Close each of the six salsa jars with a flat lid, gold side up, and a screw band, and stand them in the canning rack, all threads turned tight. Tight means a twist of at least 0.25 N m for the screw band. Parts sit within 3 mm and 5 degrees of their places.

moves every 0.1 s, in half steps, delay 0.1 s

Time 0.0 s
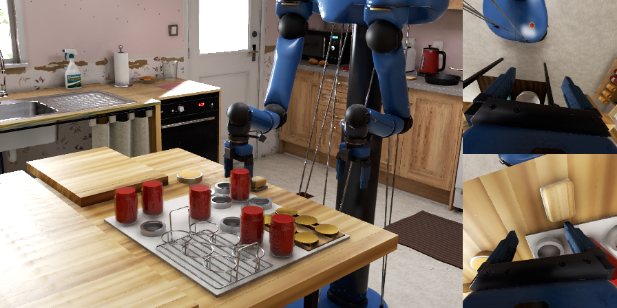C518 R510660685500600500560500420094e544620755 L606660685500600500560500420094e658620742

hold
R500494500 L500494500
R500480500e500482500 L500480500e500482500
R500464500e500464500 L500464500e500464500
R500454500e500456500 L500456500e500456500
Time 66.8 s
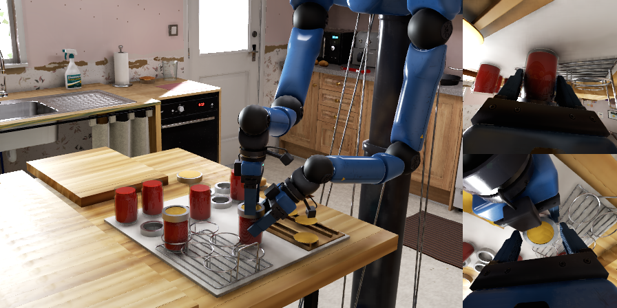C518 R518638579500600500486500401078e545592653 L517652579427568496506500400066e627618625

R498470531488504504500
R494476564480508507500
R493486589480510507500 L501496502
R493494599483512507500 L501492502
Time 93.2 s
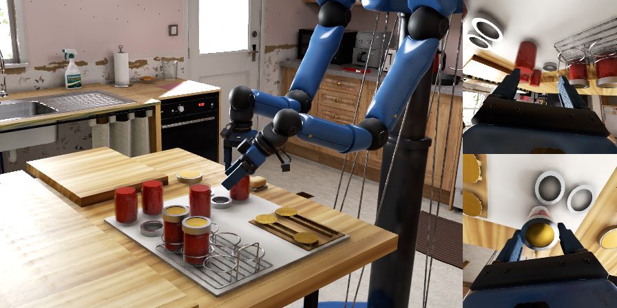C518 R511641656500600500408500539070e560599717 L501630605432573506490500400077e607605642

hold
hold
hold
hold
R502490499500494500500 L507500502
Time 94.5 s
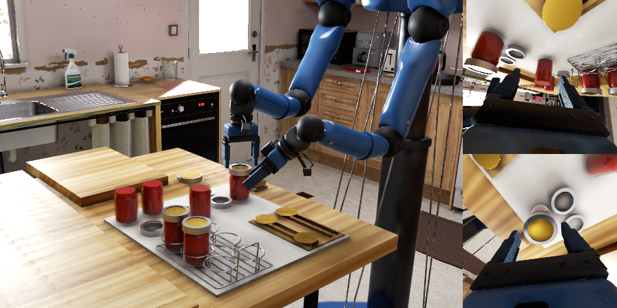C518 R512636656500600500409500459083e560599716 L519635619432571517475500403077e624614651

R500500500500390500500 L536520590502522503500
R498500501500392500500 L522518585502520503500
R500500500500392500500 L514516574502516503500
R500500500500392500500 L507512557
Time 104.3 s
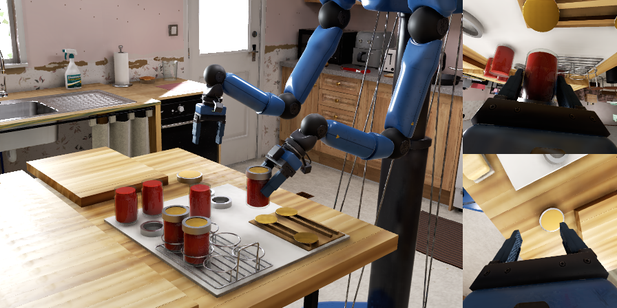C518 R483632704489599495412488454077e555607740 L522635599435569468545501411066e628616655

L493496401498454501500
L488496402498454501500
L485498405500456500500
L482498404500460500500
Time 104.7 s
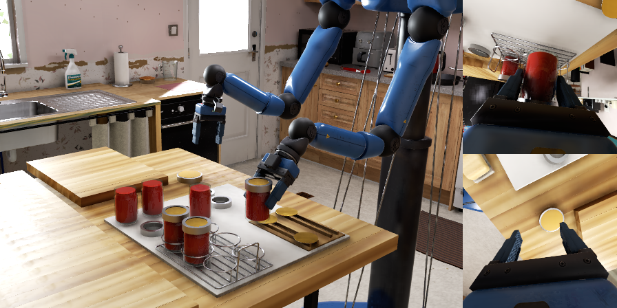C518 R483632704489599495412488454077e555607740 L521635577450568447573501432066e617611648

L479502404497464500500
L480506415497476500500
L484510430500488500500
L491514454
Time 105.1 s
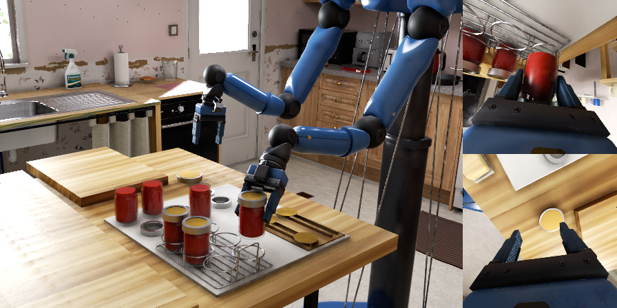C518 R483633704489599495412488454077e555607740 L516637556466568436588500453066e604602638

L496516478
L500510493498500501500
L499502498
hold
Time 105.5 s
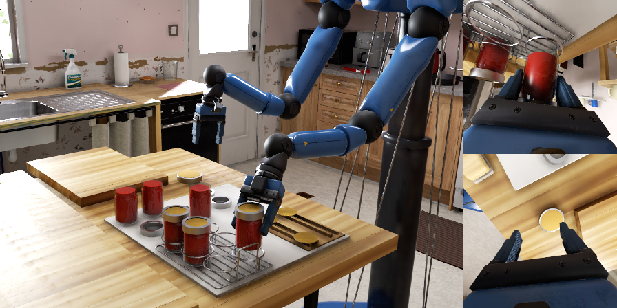C518 R483632704489599495412488454077e555607740 L515641549467569435589500455066e600597633

hold
hold
hold
hold
hold
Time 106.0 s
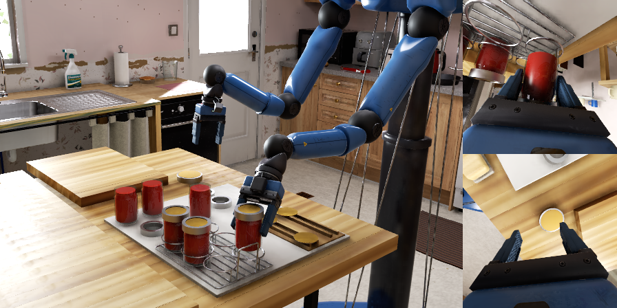C518 R483633704489599495412488454077e555607740 L515641549467568435589500455066e600597633

R504498502 L502494503
hold
R501498502 L502496503
hold
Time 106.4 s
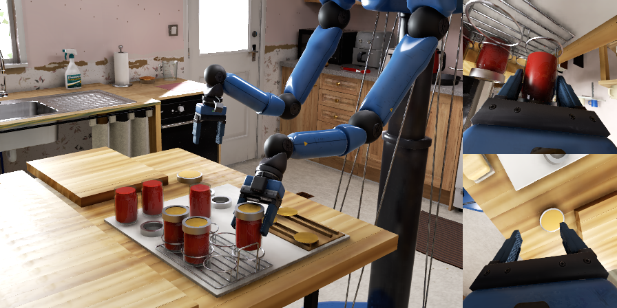C518 R484632704489599495412488454077e555607740 L515641549467568435589500455066e600597633

hold
L500504503
L501514504
L501520504
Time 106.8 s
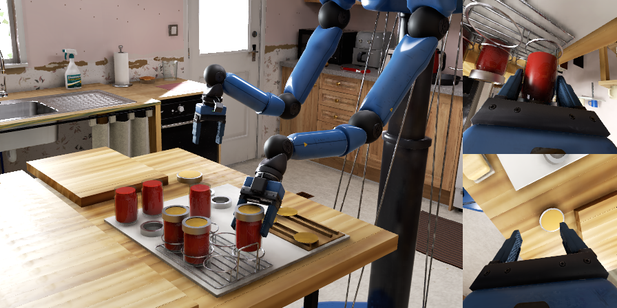C518 R483632704489599495412488454077e555607740 L515642549467568435589500455066e600597633

L501524502
L500526500
L503526500
L502520503
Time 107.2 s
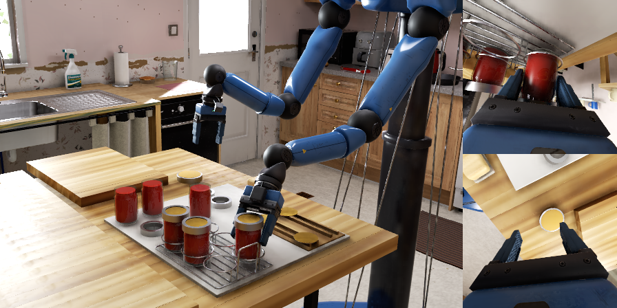C518 R483632704489599495412488454077e555607740 L515648550467568435589500455066e600597633

L501512502
L501504502
L501502502500500500510
L501500502500500500508
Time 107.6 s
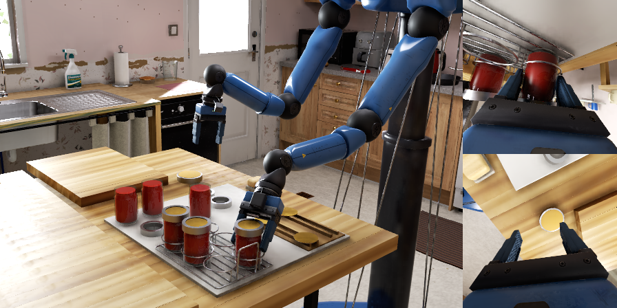C518 R483632704489599495412488454077e555607740 L515651550467568435589500455066e599596633

hold
hold
R502500499
R505500494 L502496503
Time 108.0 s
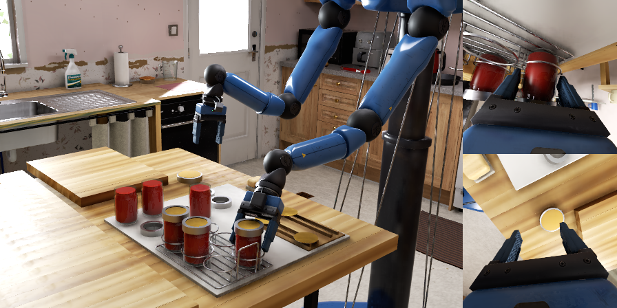C518 R484632704489599495412488454077e555607740 L515651550467568435589500455074e599596633

R511502487500496500495 L505488511
R526506468501484502500 L513470525
R541508448504466502500 L520452537500502500500
R551510438508436501500 L521448539500514500500
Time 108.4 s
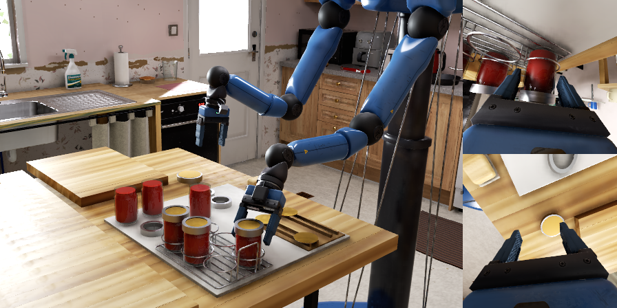C518 R489634697489599495420488442072e558608738 L517645555466568435589500454074e604602637

R555512433510412500500 L519454536502528499500
R557514429510402500500 L513464528503538498500
R556514427510400500500 L510474520503544498503
R554514428510398500500 L507480517504548495500
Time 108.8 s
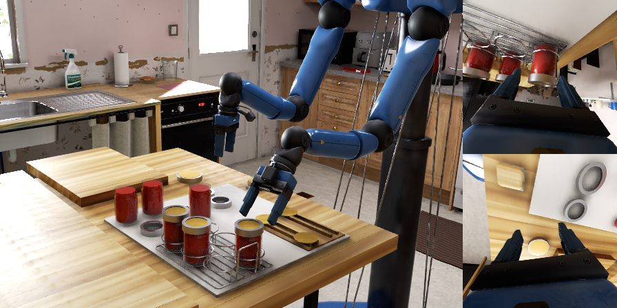C518 R500636684491600496469493405072e561608734 L520637561454570445576500435074e611606640

R553512430507398500500 L509480516504546495500
R554512431507400500500 L511480515503542498500
R557514432507400500500 L509482513502536499500
R555514430507398500500 L508484511502528499500
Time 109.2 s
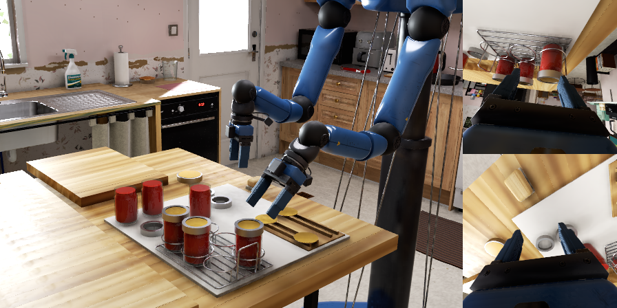C518 R512639668494600497544500410072e565607727 L522633564440572465551500414077e615608638

R555514430506398498500 L510486510502518499500
R555514430505398496500 L509490506500510497500
R554514431503398498500 L504494502
R554516431503398498500 L500496500
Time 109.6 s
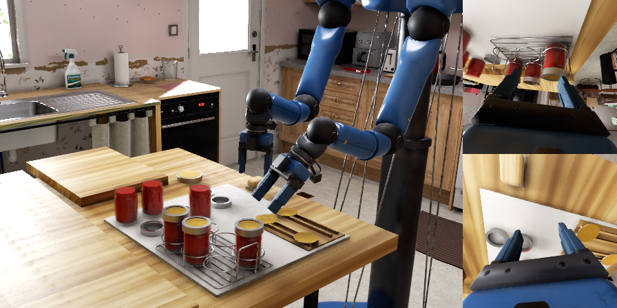C518 R524643652497600499595502468072e568604719 L524631566438573473540500408077e617607636

R554516431503400498500
R555516430502402499500
R557520429500408497500
R554522431500432497500
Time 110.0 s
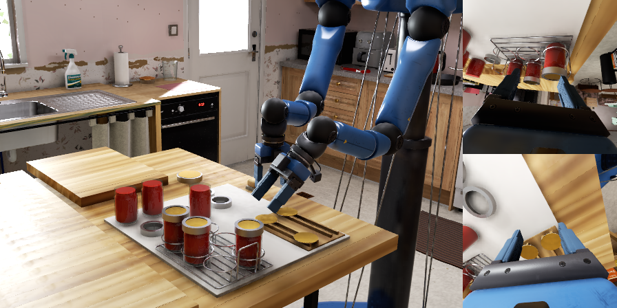C518 R536647636499600500590501543072e570599709 L524630566438573473540500408077e616607636

R550522436499460498500
R534522455500482500500
R520520476
R507512490497500500500
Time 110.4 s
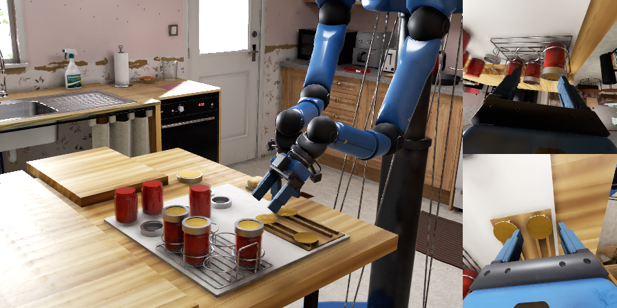C518 R545652625500600501575499566072e573591699 L524630566438573473540500408077e616607636

R502506496
hold
hold
hold
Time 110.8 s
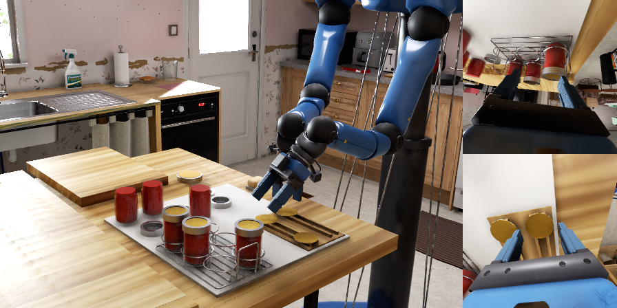C518 R546654624500600500575500566072e573590699 L524630566438573473540500408077e616607636

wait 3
R500500500 L500500500
hold
hold
R498508501
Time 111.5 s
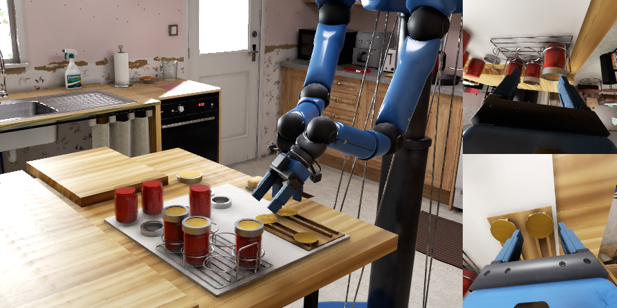C518 R546654623500600500576500566072e573590699 L524631566438573473540500408077e616607636

R497516500
R498522501
R500524500
R501522502
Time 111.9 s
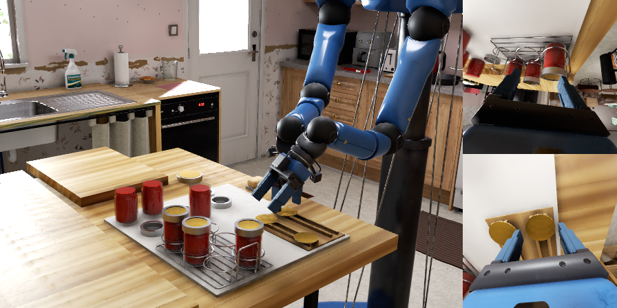C518 R545657623500600500575500566072e573590698 L524631566438573473540500408077e616607636

R500516500
R500510500
R500504500500500500488
hold
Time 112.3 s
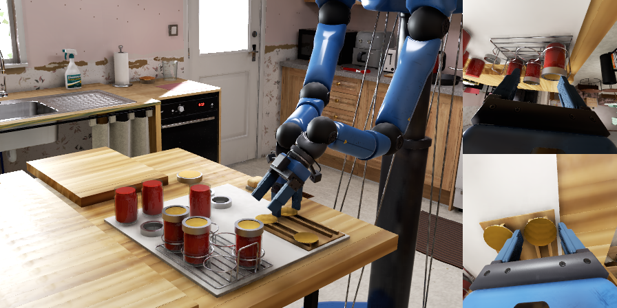C518 R545661623500600500575500566072e572589698 L524631566438573473540500408077e616607636

hold
hold
hold
R500494500
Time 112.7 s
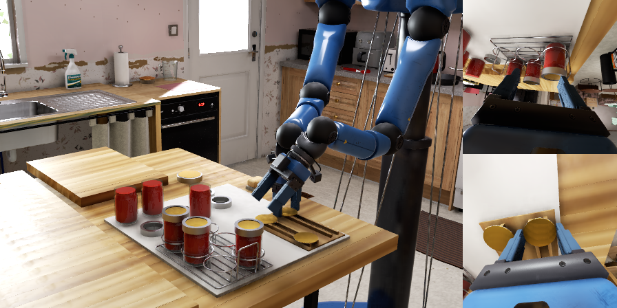C518 R545661623500600500575500566064e572589697 L524631566438573473540500408077e616607636

R500488503
R495474511500496500500
R491462521500488500500
R479450540500468500500
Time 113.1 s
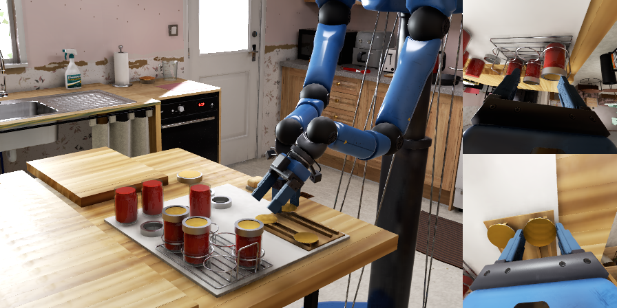C518 R545657625500600500574500567064e573590699 L524631566438573473540500408077e616607636

R468444558501448502500
R462442567498438504500
R459444569494436505500
R459448569490436510500
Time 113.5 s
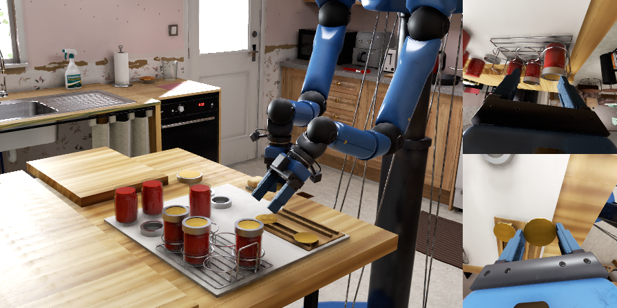C518 R538645637498600497542503590064e572598708 L524631566438573473540500408077e616607636

R459450567488438514500
R465454560491446514500
R469460552495458511500
R473470542499474508500
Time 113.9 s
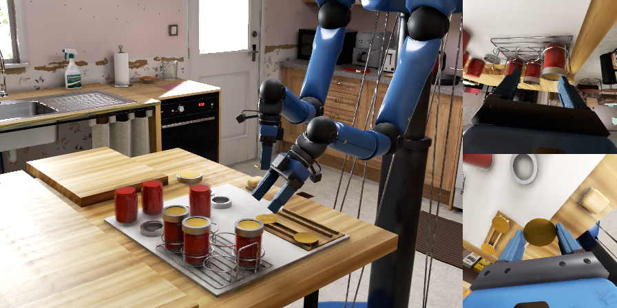C518 R529634651492599487500513599064e572606721 L524630566438573473540500408077e616607636

R480478530501488504500
R489488518
R494494509500500500500
R500498503
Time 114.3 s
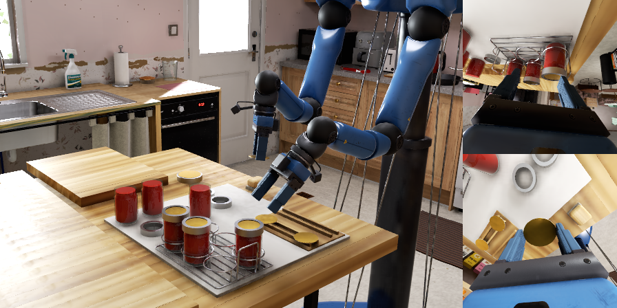C518 R525630657491599486491513599064e571607724 L524631566438573473540500408077e616607636

hold
hold
hold
B501499501
B505498503
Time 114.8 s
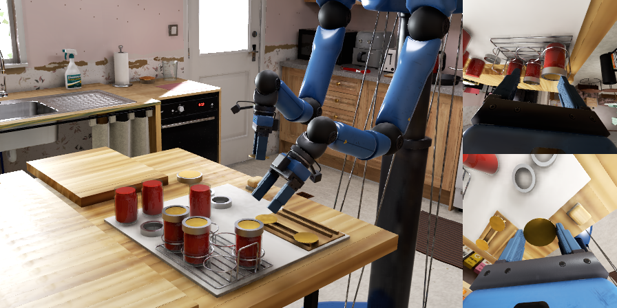C518 R525630657491599486491513599064e571608724 L524630566438573473540500408077e616607636

B510496507
B515493511
B520491514
B525489517
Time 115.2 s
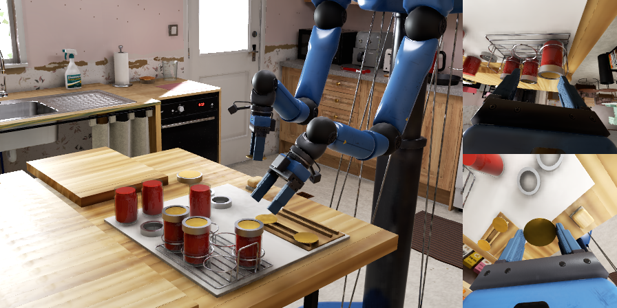C518 R522629654491599486489513599064e567608723 L523630563438573471542500409077e614607635

B528488519
B530487521
B531487522
B532486522
